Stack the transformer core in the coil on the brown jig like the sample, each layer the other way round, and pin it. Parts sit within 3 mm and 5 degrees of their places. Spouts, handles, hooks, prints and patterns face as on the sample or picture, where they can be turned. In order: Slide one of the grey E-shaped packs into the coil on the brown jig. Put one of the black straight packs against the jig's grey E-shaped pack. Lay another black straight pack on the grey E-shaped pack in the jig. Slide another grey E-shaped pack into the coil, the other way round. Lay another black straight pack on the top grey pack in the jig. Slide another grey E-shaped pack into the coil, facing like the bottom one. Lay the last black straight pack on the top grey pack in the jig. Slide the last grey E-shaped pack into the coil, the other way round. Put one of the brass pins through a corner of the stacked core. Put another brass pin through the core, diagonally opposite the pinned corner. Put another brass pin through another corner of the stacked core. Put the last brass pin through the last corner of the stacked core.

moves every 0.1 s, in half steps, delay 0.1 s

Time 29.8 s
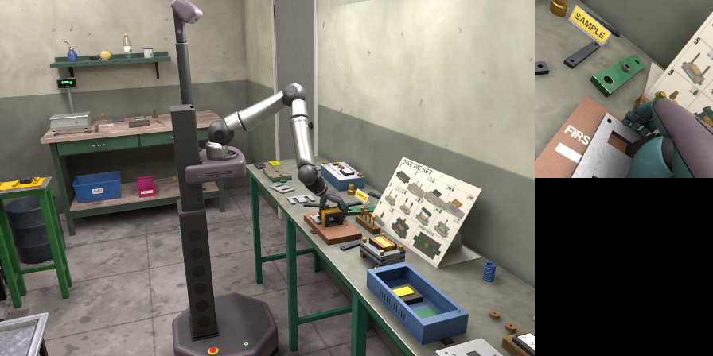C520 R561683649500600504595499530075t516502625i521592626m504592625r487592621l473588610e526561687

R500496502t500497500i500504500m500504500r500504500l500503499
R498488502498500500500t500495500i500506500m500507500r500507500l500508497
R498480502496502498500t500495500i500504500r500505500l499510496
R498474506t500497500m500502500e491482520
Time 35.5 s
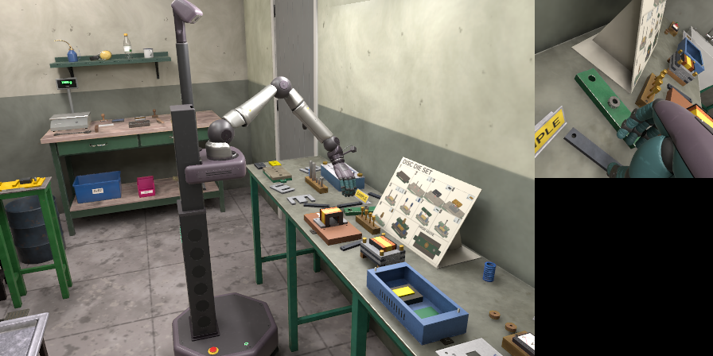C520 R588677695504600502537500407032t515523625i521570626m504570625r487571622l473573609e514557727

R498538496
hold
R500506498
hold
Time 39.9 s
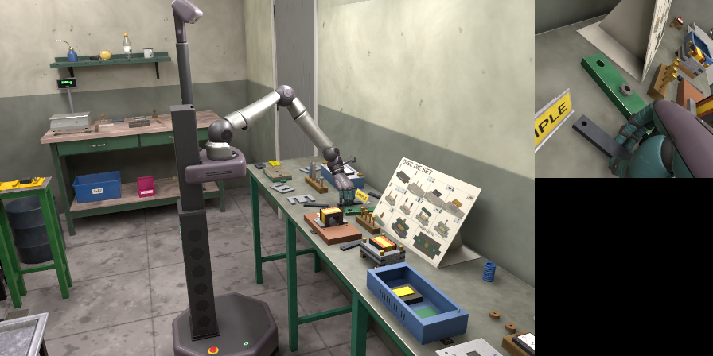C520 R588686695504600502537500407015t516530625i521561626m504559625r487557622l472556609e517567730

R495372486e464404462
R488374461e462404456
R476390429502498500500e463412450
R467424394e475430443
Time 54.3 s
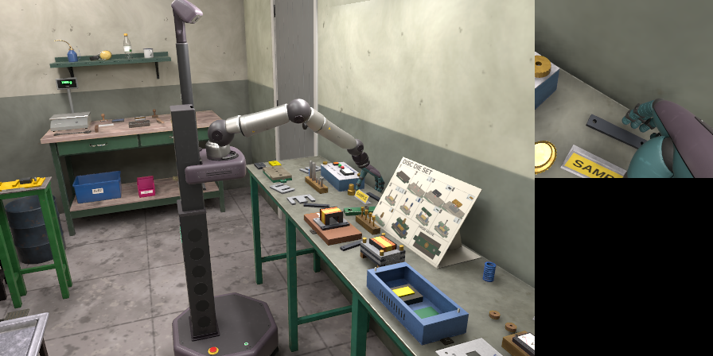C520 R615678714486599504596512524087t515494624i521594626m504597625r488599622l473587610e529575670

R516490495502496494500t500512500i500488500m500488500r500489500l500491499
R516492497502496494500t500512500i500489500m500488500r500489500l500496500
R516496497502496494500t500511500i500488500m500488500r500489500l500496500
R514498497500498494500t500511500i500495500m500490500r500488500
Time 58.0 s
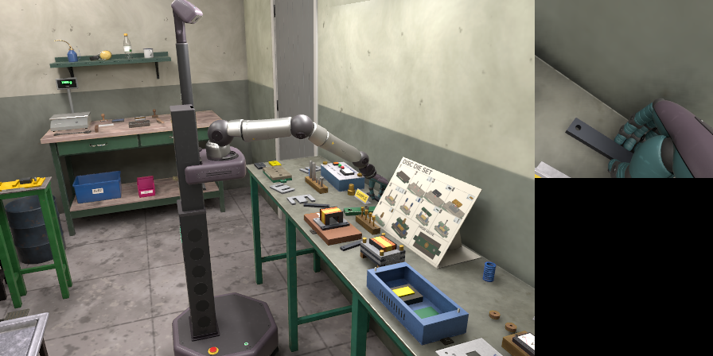C520 R626689712498600504595500531018t515527625i521560626m504560625r488562621l472560609e532591669

Rt501518495i500490498m500498499r500499500
Rt502522493i499488496m500495498r500498500
hold
Ri499487496m500494498
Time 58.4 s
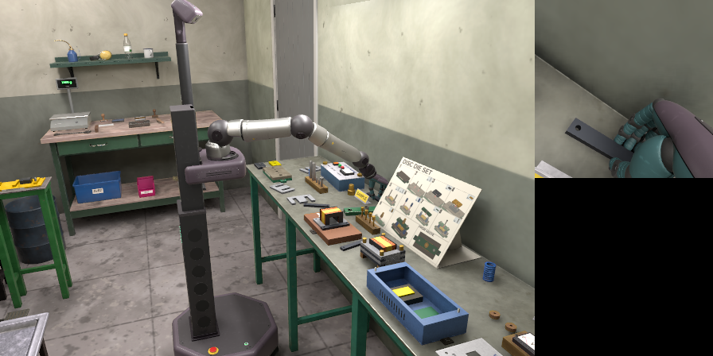C520 R626689712498600504595500531015t515530624i521559626m504560625r488562621l472556609e532591669

Rr500498499
hold
hold
R496490500
R496474500
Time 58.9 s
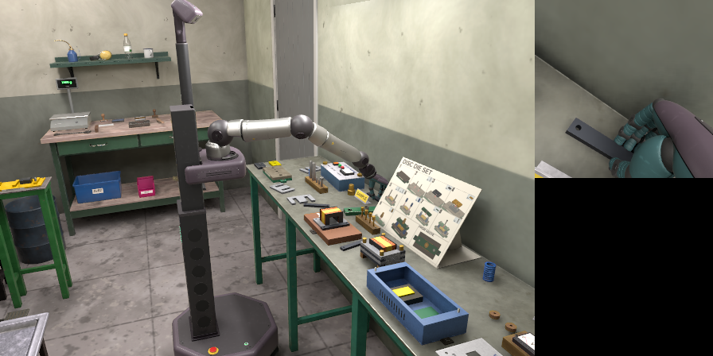C520 R626689712498600504595500531015t515529624i521559626m504560625r488560621l472556609e532591669

R496446500
R498416498
R492388492500496500500i499486495r500500501
R485374485500490500500
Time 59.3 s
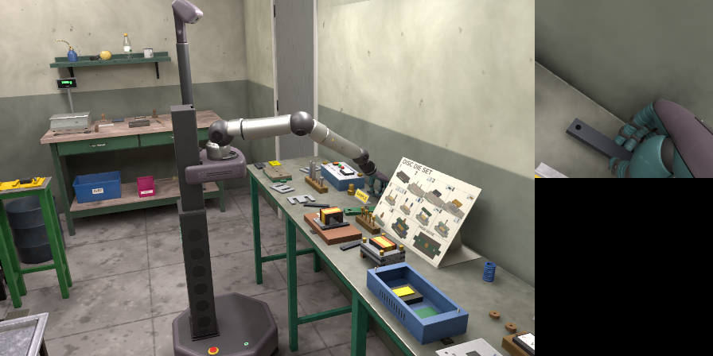C520 R625684712498600504595501531015t516530624i521559626m504560625r488560621l472556609e531586668

R468392468500476500500
R452422452500464500500t501520494r500498499e461480400
R437458439500454500500
R433478433502450500500
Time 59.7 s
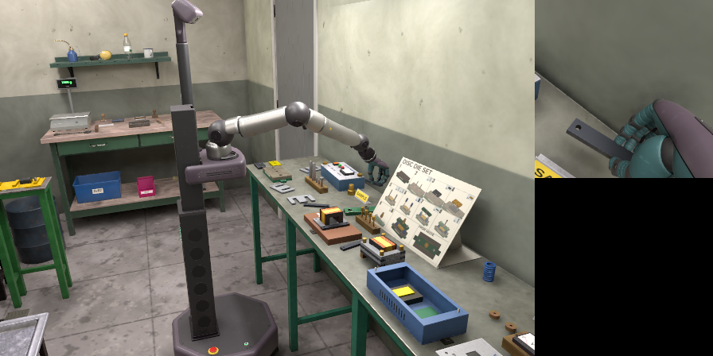C520 R622667708498600503592501540015t516530624i520560626m504560625r488560622l472556609e527576659

R430488431502448500500
R432492431502448500500
R431494433502446500500
R431496433500446500500
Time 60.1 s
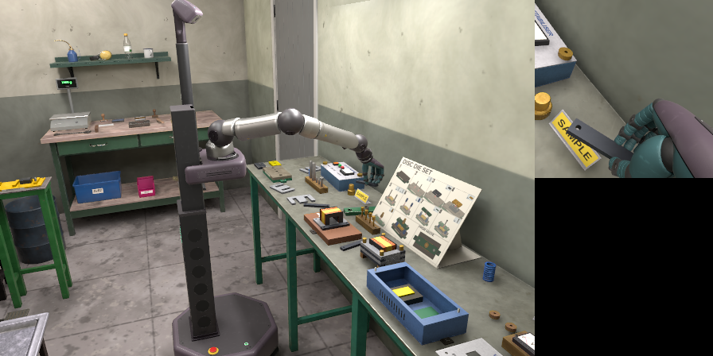C520 R612665698497600503578501562015t516530624i520560626m504560625r488560621l472556609e519581642

R431496433500446500500
R430498431500448500500
R430498431502448500500e459544446
R430498431502448500500
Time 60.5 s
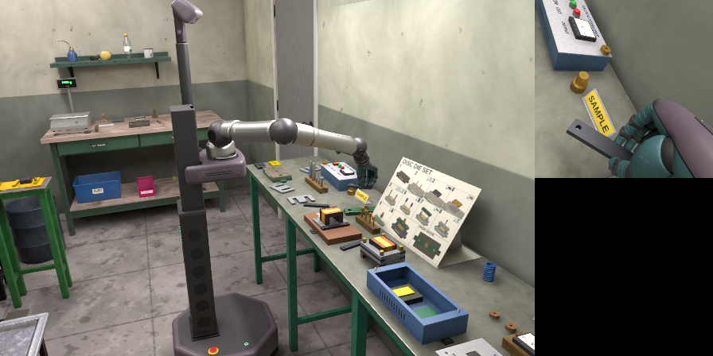C520 R601665687496600501557501582015t516530624i520560626m504560625r488560621l472556609e512587630

R430496431500446500500
R430496431500448500500
R431498433500448502500
R429498434500448502500
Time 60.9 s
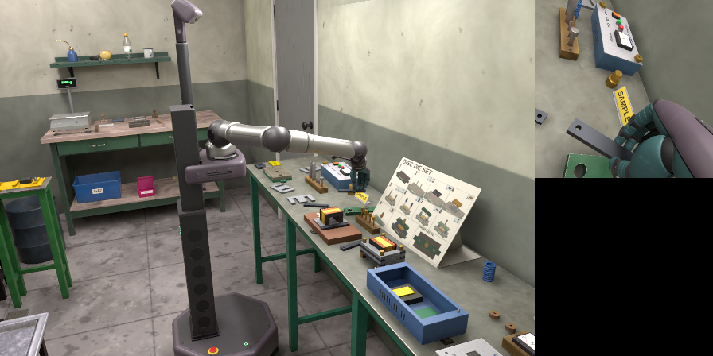C520 R591665677496600501532501595015t516530624i520560626m504560625r488560621l472556609e505592623

R429498434500448502500
R429496434500448500500t500520493i500485494r500500501e473512477
R431496433500446500500
R431500433500448502500
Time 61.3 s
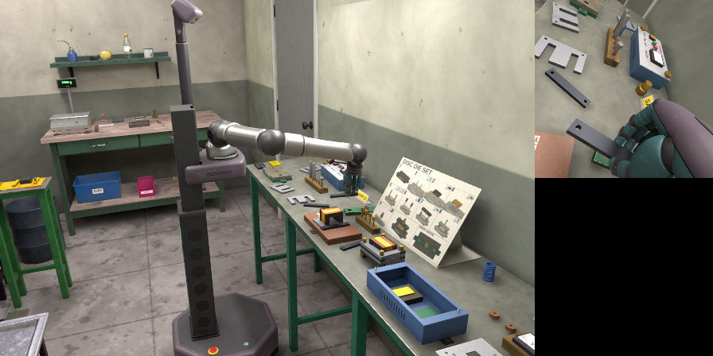C520 R580665666496600500505500600015t516530624i520559626m504560625r488560621l472556609e500593619

R437510439500452502500m501495498r500497499
R443526447500458502500
R460546460500470500500
R477562473
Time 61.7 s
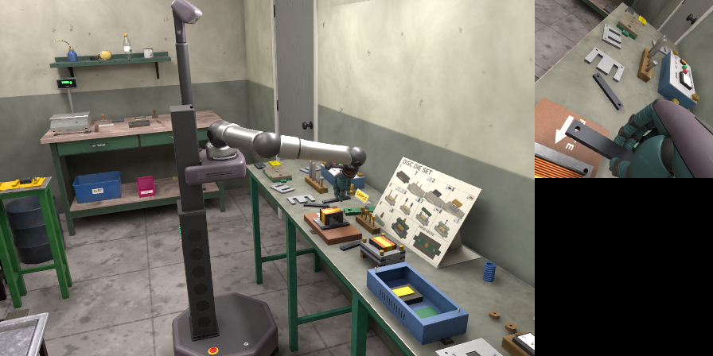C520 R570666656496600499479500598015t515529624i521559626m504560625r487560622l472556609e497595616

R491562484
R497554490
R500534494
R500516496498500500500
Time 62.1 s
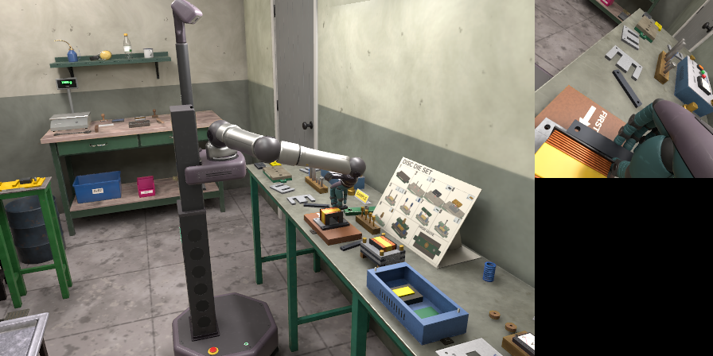C520 R568676653496600499472500596015t515529624i521559626m504560625r487560622l472556609e497599616

hold
R498500500
hold
hold
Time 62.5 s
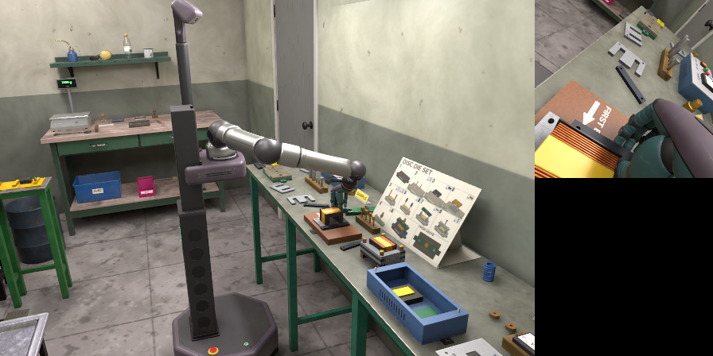C520 R568678652496600498472501596015t515529624i521559626m504560625r487560622l472556609e498601617

hold
hold
R498496502
R498496504
Re500510500
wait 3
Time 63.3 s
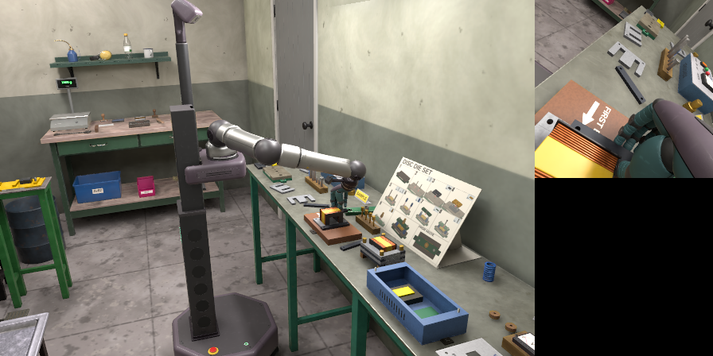C520 R568678652496600498472501596015t515529624i521559626m504560625r487560622l472556609e498601617

Rt502520493m500496498
hold
R498500500500500502500
R502502496498502506500
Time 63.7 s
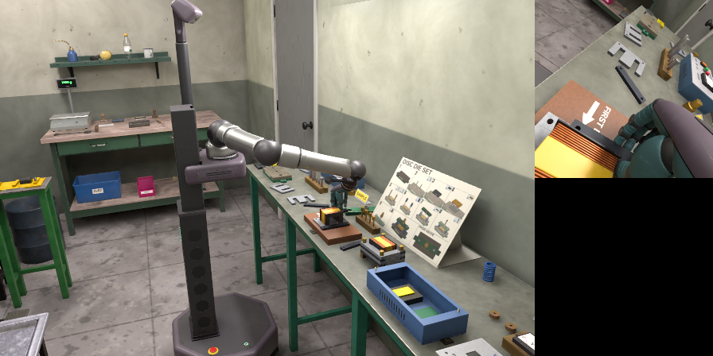C520 R568678652496600498472501596015t515529624i521559626m504560625r487560622l472556609e498602617

R502506494
R502508496498502506500
R500508496
hold
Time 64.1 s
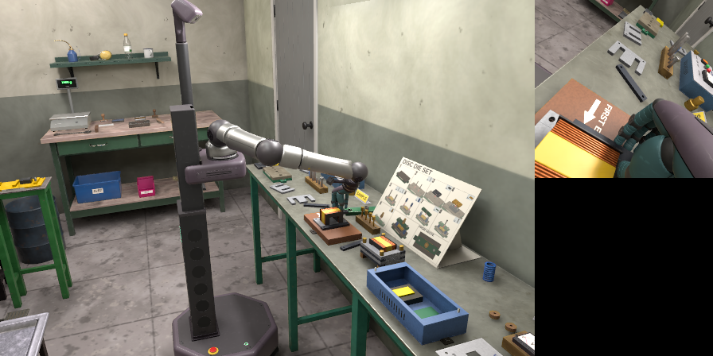C520 R568679651493600498473500596015t515529624i521559626m504560625r487560622l472556609e499602618

R498500500
hold
hold
Rt501510497i500493497m500498499r500499500
Rt500501500i500500501m500499500r500499500
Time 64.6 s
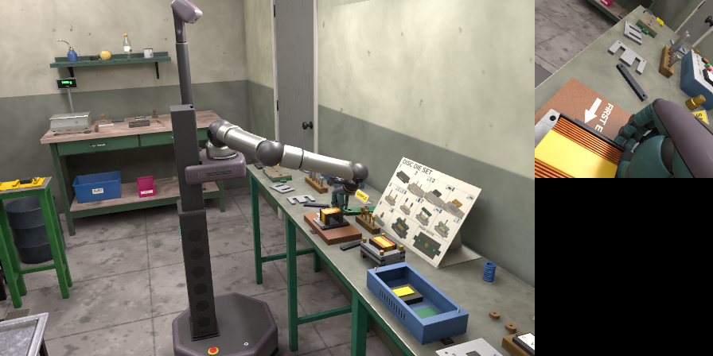C520 R568680651492600498473500596015t515529624i521559626m504560625r487560622l472556609e500603618

R498496500t500498500i500502500m500502500r500502500l500502500
R500494502500498498500t500496500i500504500m500504500r500505500l500505500
R512496503502494496500t500492500i500513500m500509500r500509500l499513500
R526500505504490492500t500494500i500511499m500509500r500509500l499514500
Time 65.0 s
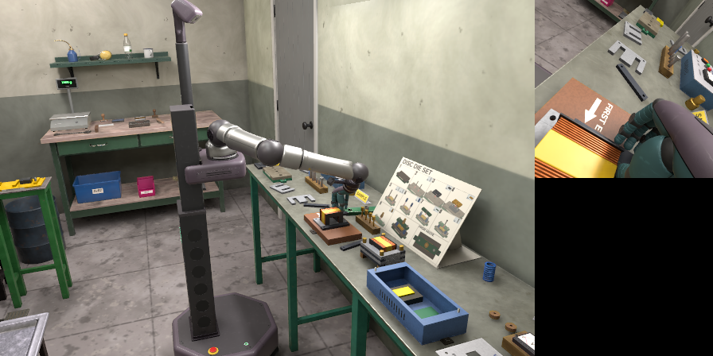C520 R569680651493600498472500596022t515525624i521562626m504563625r487563622l472559609e500603618

R543502510504484492500t500499500i500506499m500506500l500511500
R551502513502480494500l501505500
R555500519500482498500i500499500
R551498525
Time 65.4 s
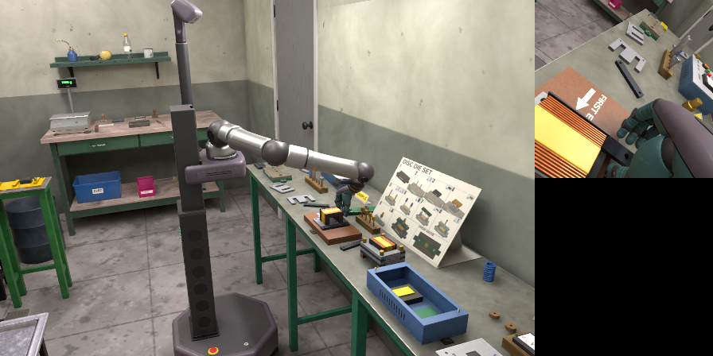C520 R575680652496600499464500593033t515523624i521571625m504570625r487571622l472572609e505604623

R540498532
R522500537
R506500538500500498500
R492502536
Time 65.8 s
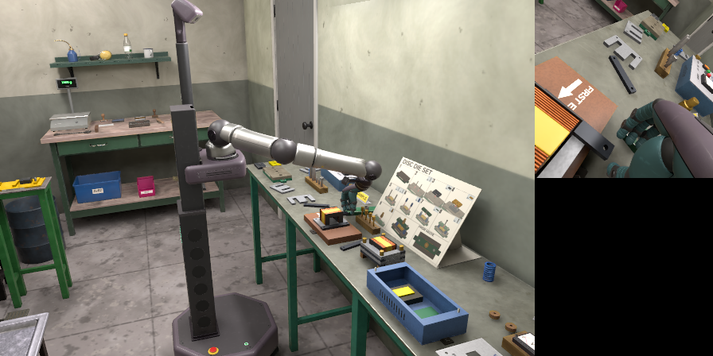C520 R581680657496600499461500592032t515523624i521570625m504570625r487571622l472573609e513605631

R483500523
R476500509
R470498500
R466498494e475500471
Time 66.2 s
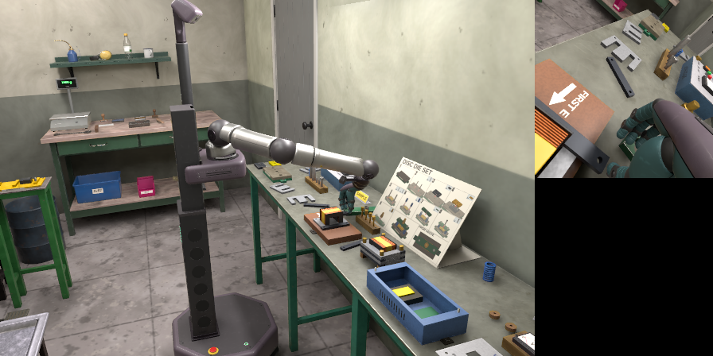C520 R579680660497600499461500592032t515523624i521570625m504570625r487571622l472573609e512605629

R461498490
R461498490
R464498492
R470498492t500501500
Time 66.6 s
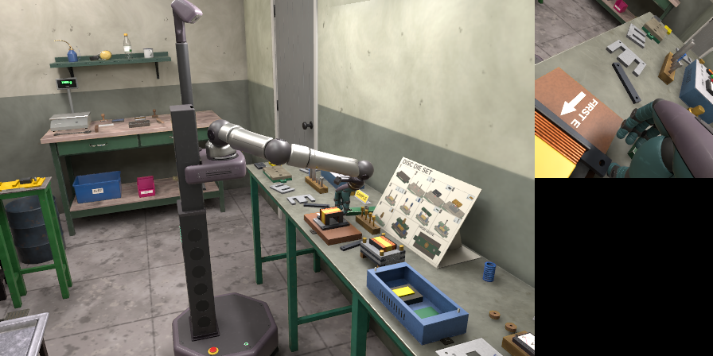C520 R574680659497600499461500592032t515523624i521570625m504570625r487571622l472573609e507604624

R478498495
R484498495
hold
hold
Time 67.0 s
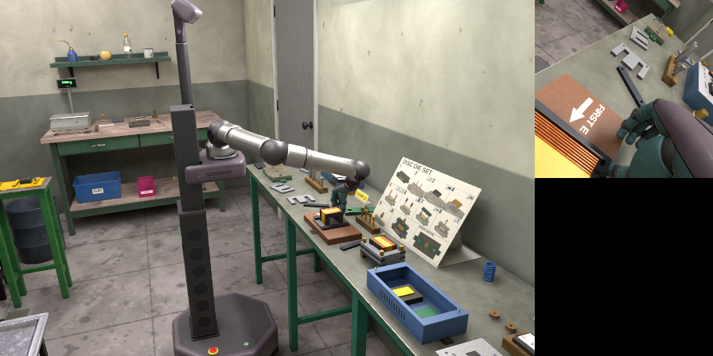C520 R571680658497600499461500592032t515524624i521570625m504570625r487571622l472573609e504603621

hold
hold
R502470504t500494500i500506500m500506500r500506500l500506500
R506440504t500480500i500518500m500517500r500516500l500517500
R506400506t500473500i500524500m500521501r501519501l500521498e496452496
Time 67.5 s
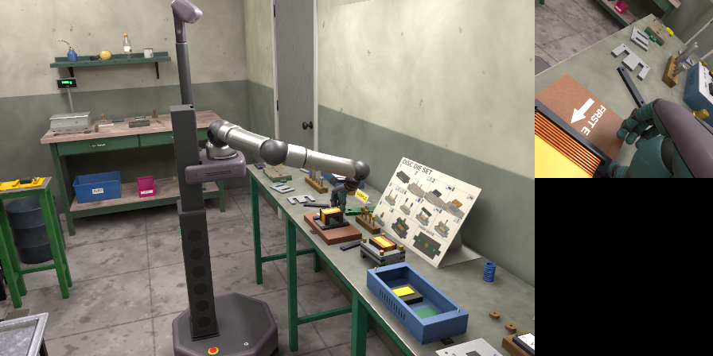C520 R571680657497600499461500592034t515523624i521572626m504572625r487572622l472574610e503603621

R503376512500502500500t500481500m500518500r500516500e492438494
R498372538500508500500r500511499l500508497e492436494
R496386570500516500500e490438497
R492420609500524500500i500501500e496456500
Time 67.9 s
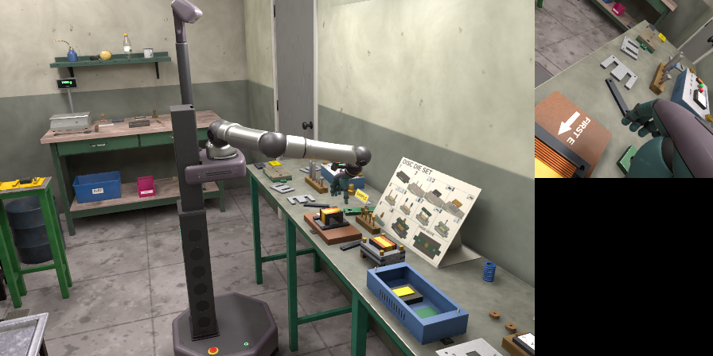C520 R572663659497600499463500593082t515498625i521595626m504595626r488593622l472595607e502594620

R491454633500530500500m500501500
R490480649502534500500
R490490655502534500500
R488496657502536500500
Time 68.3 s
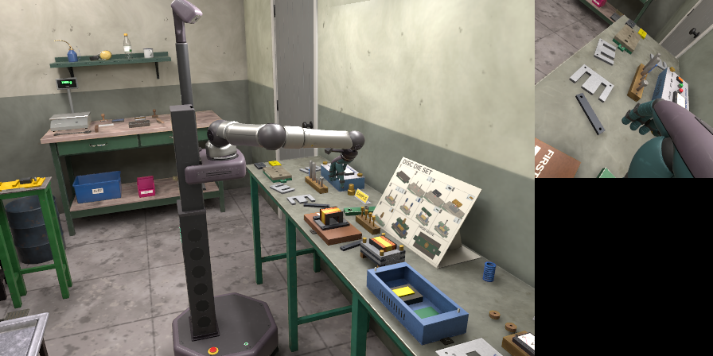C520 R571654677497600499476501597084t515497625i521596626m504596625r487596622l472597606e502588621

R488498659502536500500e527480529
R488500659502536500500
R488498659502536500500
R490498657502536498500
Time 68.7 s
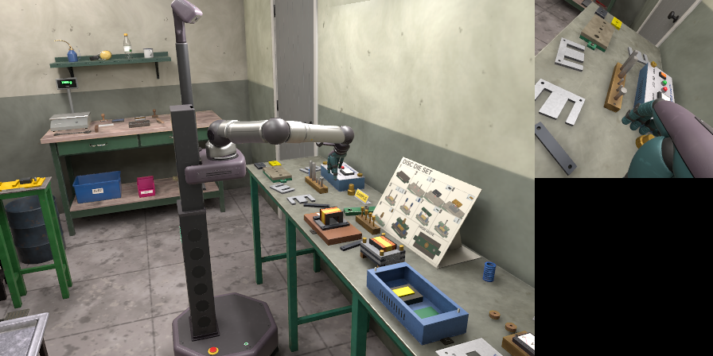C520 R570653701496600500495500600084t515497625i521596626m504596625r487596622l472597606e506584625

R490498657502536498500
R490498657502536498500e550450582
R490498657502536498500e551444596
R488500657502536498500e550438612
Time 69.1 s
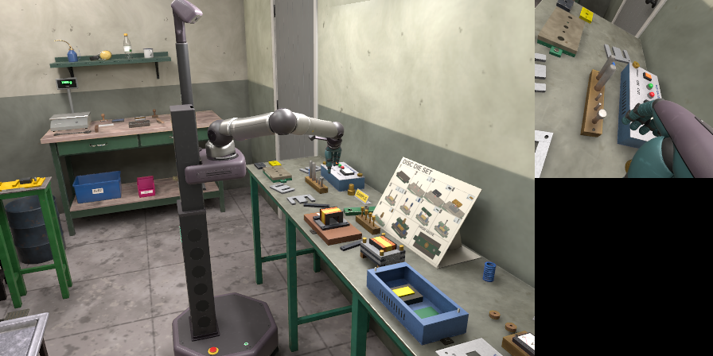C520 R569653725497600501514500599084t515497625i521596626m504596625r487596622l472597606e513576635

R488500657502536498500e545428630
R488498659502536498500e538422648
R490496657502536498500
R490496657500536498500
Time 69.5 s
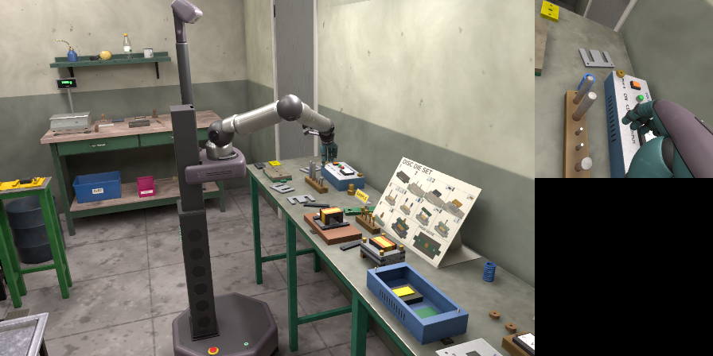C520 R568654750497600501533500594084t515497625i521596626m504596625r487596622l472597606e521566654

R490496657500536498500
R490496657502536498500
R490494657502536498500
R492494655502536498500
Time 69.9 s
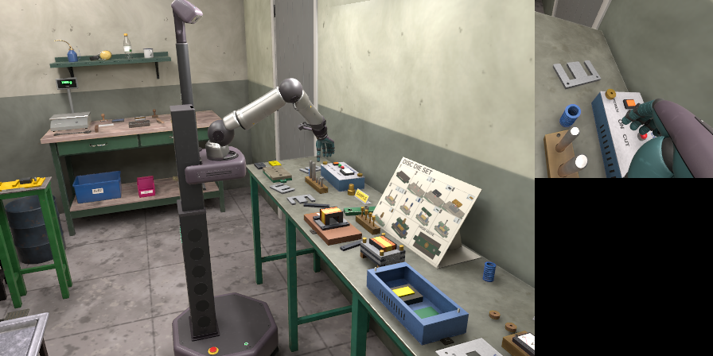C520 R567654774497600501550500587084t515497625i521596626m504596625r487596622l472597606e522554683

R490494657502536498500
R490494657502536498500e443502681
R490494657502536498500e443522669
R490496657500536498500e446540655
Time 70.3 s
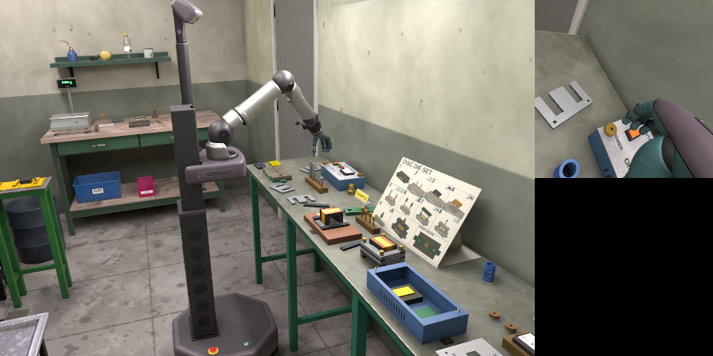C520 R566654798498600502566500575084t515497625i521596626m504596625r487596622l472597606e515550713

R490502653500536498500e449560647
R489526645500534498500e455584636
R488556627500530498500e462606622
R491592591500522498500
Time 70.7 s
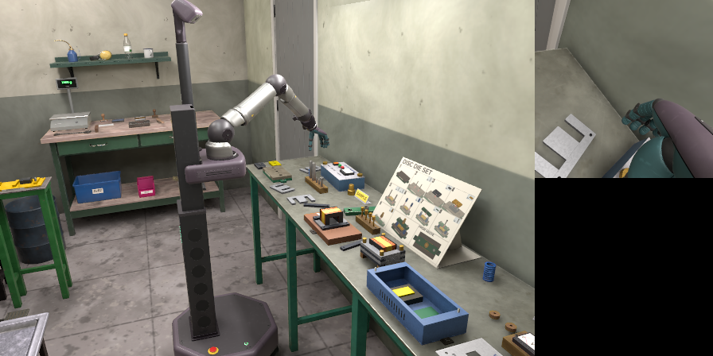C520 R565654823499600503579499562084t515497625i521596626m504596625r487596622l472597606e508557736

R495616552
R497622522
R498612506
R498590498
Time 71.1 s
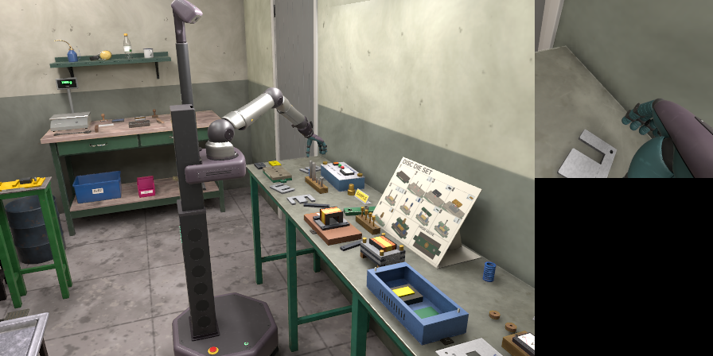C520 R564670835499600503584499554084t515497625i521596626m504596625r487596622l472597606e505574749

R498568498
R498540496
hold
R498506498
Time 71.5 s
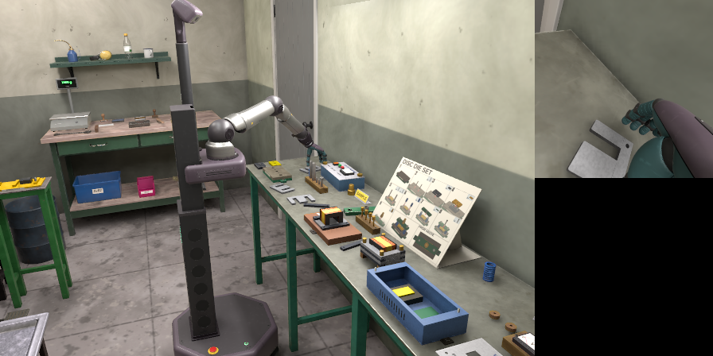C520 R564682835500600503584499554084t515497625i521596626m504596625r487596622l472597606e504582752

hold
hold
hold
hold
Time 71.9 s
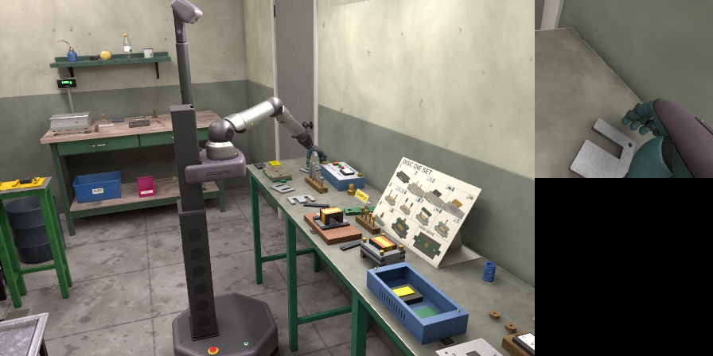C520 R564683835500600503584499554084t515497625i521596626m504596625r487596622l472597606e504583752

hold
R498496494
R500496492
hold
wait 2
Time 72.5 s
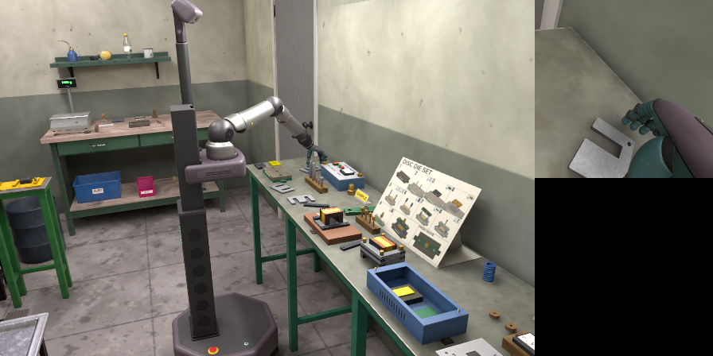C520 R564683835500600503584499554084t515497625i521596626m504596625r487596622l472597606e504583752

hold
R498512498
R496526498
R496536498
R498534498
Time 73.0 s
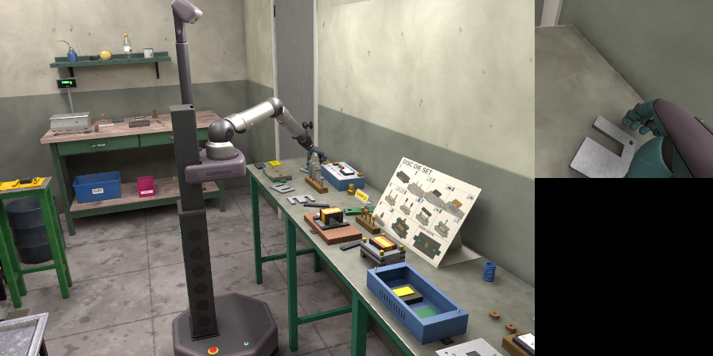C520 R564686834500600503584499554084t515497625i521596626m504596625r487596622l472597606e504584752

R498522498
hold
hold
hold
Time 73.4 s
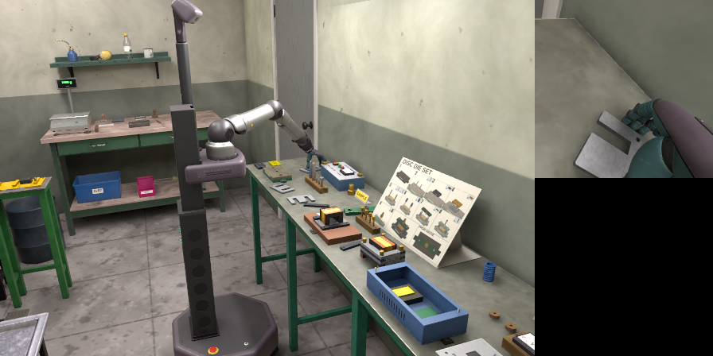C520 R564689834500600503584499554084t515497625i521596626m504596625r487596622l472597606e504587753

Rt500504500i500496500m500495500r500495500l500496502
R498500496
Ri500496500m500495500r500495500l500496502
R498500496t500501500i500501500m500495500r500501500l501496502
Rt500499500m500495500r500501500l501495501
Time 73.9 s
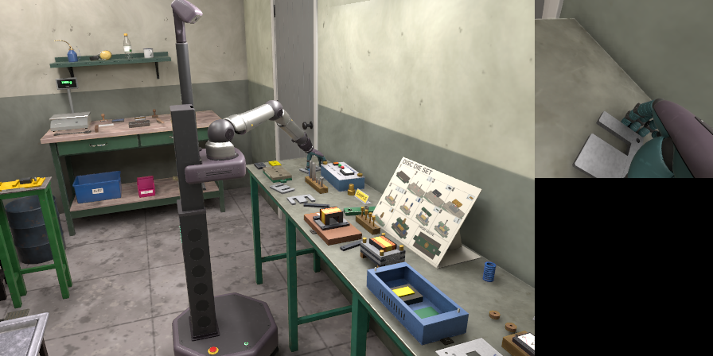C520 R564689835500600503584499554078t515499624i521593626m504593625r487592622l472592608e504587753

Rt500501500i500499500m500499500r500499500l500498501
Rt500514501i500492500m500497500
Rt501527500i499486501m500494500r500497500
Rt502535498i499484500m500491500r500495500
hold
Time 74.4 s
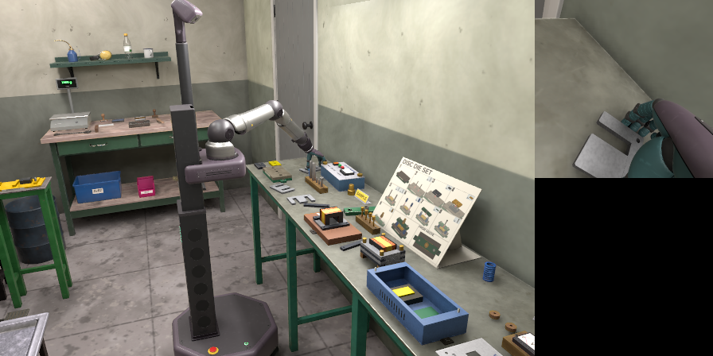C520 R564689834500600503584499554075t515501625i521591626m504592625r487592621l472590609e504587753

Rt502533497i500483500m500490500r500495500l500499500
hold
hold
R498488498t501533497r500495500
R500470498
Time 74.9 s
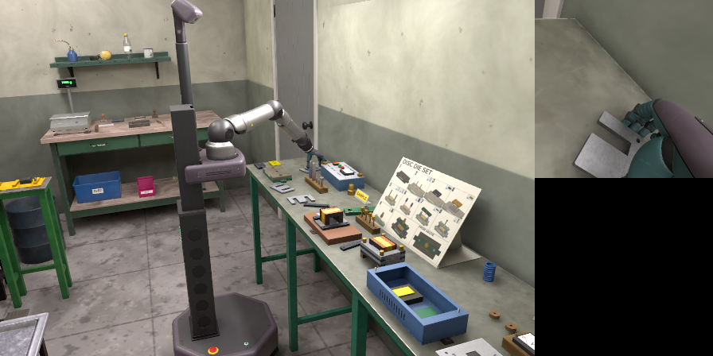C520 R564689834500600503584499554074t515502625i521591626m504591625r487591621l472589609e504587753

R500444498
R500412498
R498378498e503420474
R498354494e506410466
